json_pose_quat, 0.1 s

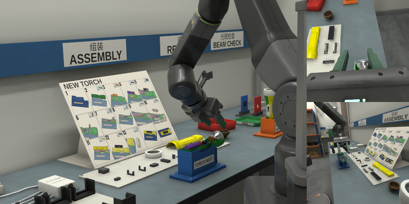R 515 186 928, 61 -43 -66, -58 -82 0, 45. Base. Camera -919 222 1240, 98 11 -16, 10 -99 -4
{"arm": {"position": [0.515, 0.186, 0.928], "rotation": [0.124, 0.868, -0.276, 0.393], "gripper": 0.045}, "base": [0.000, 0.000, 0.000]}

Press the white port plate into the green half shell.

{"arm": {"position": [0.558, 0.197, 0.918], "rotation": [0.123, 0.868, -0.276, 0.393], "gripper": 0.017}}
